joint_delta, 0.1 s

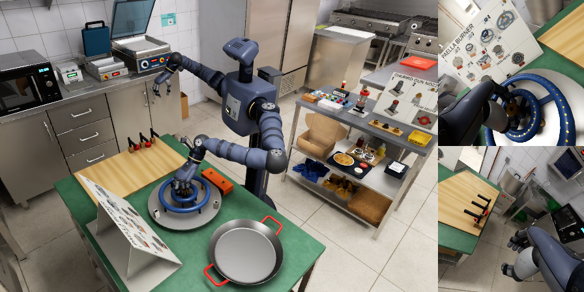R joints 136 103 -102 135 -94 89 -147, 362 -387 1096, 0 0 -100, 100 0 0, 36, tips 15 22 124, 21 72 125, 4 73 126, -13 73 122, -28 75 110. L joints 86 60 -90 119 51 -80 78, 533 263 959, -1 1 -100, -96 -28 1, 23, tips 16 -27 124, 24 -64 125, 6 -66 125, -10 -40 64, -21 -39 58. Torso joints 674. Base. Camera 854 1087 1819, -42 -69 -59, -86 51 2

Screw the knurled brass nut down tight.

R501498501498501501500499t500500500i500499500m500500500l500500500 L506565496480600688197484t501475491i498512497m500511496r500500497l501499497 T499 B500500500
